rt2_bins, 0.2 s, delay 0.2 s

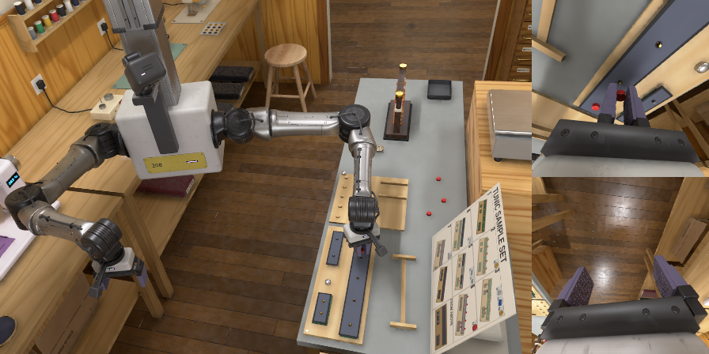R 576 -71 237, 0 0 -100, 0 -100 0, 94. L 398 583 65, 0 0 -100, 24 -97 0, 15. Base. Camera 1348 426 1243, -74 -8 -66, 1 99 -12

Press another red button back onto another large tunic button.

0 128 128 128 128 128 128 0 128 128 127 128 128 128 231 128 128 128
